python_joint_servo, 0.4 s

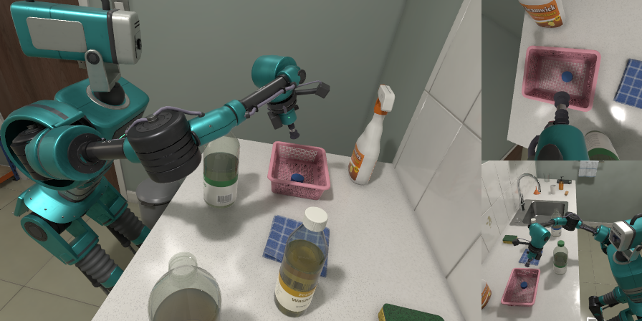R joints 136 14 -84 66 -88 78 33, 555 53 158, 40 28 -87, 38 -92 -11, 40. Torso joints 366. Camera 532 -581 470, -14 83 -54, 97 21 7
arm.servo_j([2.370, 0.238, -1.467, 1.147, -1.541, 1.365, 0.579])
arm.gripper.move(0.040)
torso.move(0.366)

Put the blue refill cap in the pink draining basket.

arm.servo_j([2.398, 0.254, -1.451, 1.165, -1.531, 1.387, 0.586])
